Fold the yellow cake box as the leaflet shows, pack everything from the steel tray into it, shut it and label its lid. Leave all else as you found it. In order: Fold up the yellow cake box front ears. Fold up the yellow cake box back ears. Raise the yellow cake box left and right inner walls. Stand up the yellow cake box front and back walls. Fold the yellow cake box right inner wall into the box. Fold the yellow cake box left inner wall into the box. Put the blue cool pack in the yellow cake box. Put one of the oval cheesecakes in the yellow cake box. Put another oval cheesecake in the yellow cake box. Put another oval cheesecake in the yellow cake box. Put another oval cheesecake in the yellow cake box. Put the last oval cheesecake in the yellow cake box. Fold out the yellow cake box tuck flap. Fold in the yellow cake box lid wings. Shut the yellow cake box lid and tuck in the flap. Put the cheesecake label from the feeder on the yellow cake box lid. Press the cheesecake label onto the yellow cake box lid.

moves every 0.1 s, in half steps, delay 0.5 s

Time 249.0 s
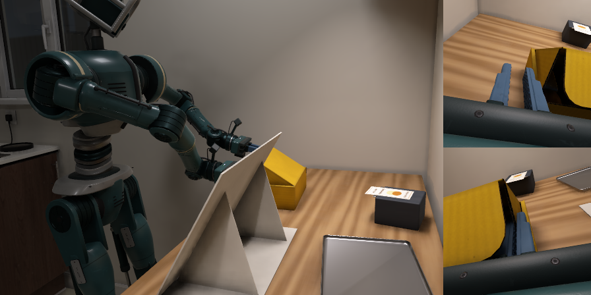C511 R527580546593506465464506407002e464531506 L540576611591526469466505406018e452529684

L503478497526518520500
L502476496526520520500
L502474496527520518500
L502474494525522517500
L503474493525522517540
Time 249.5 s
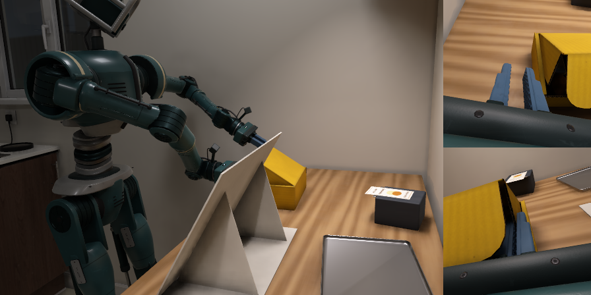C511 R527580546593505465464506407002e464531506 L542572613579554471455520413018e458515685

L502474494525522517540
L501474494525522517540
L499476491526524516540
L498478488526524516539
L496482483524524515500
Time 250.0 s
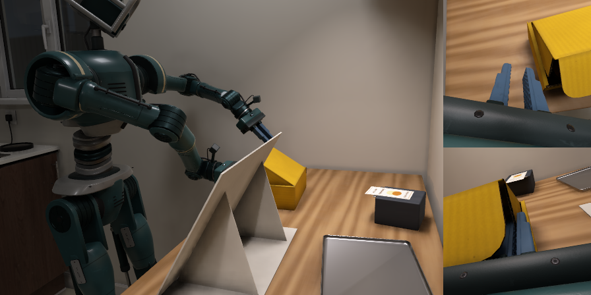C511 R527580546593506465464506407002e464531506 L542565612563573473435530430018e461513684

L494486478524526515500
L489494465522528514500
L485502454519530512500
L483510445515530511500
L478516436514532508500
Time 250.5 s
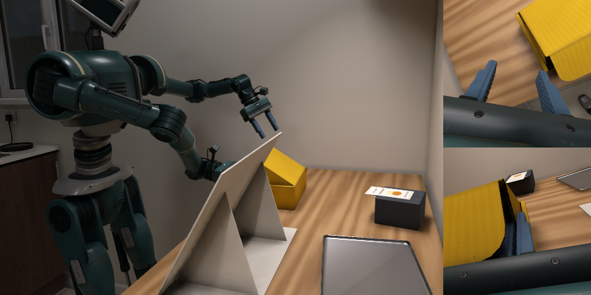C511 R527580546593506465464506407002e464531506 L542558609545587481417533454060e470520678

L477520433514534508500
L477520433514534508500
L477518433514534508500
L477516433513532510500
L477516433513532510500
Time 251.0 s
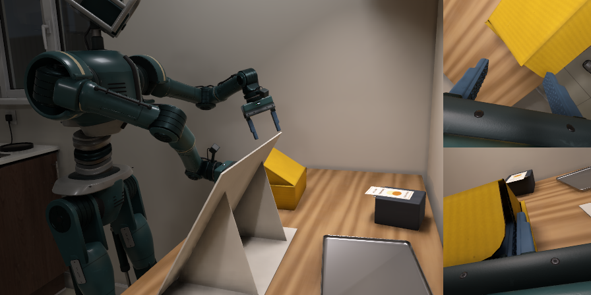C511 R527580546593506465464506407002e464531506 L538558597530595487405528486077e482527666

L479520438512532507500
L489528465506520501500
R500504500501500503516 L498532488499506493500
L500522500
hold
